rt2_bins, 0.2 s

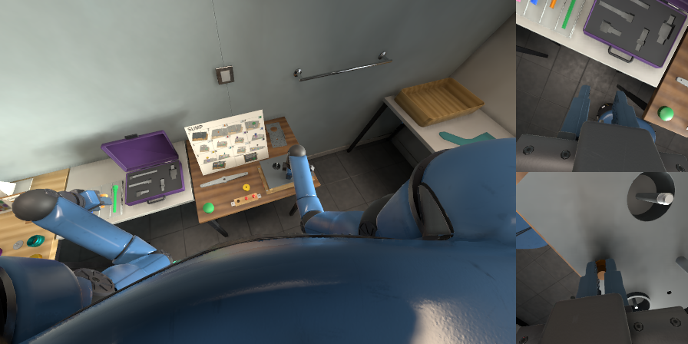R 475 -275 88, 0 0 -100, 94 -34 0, 11. L 407 497 332, 33 11 -94, 32 -95 0, 31. Base. Camera 93 -14 952, 45 -10 -89, -22 -98 0

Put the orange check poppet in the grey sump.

0 127 127 128 128 128 128 194 128 128 128 128 128 128 170 128 128 128
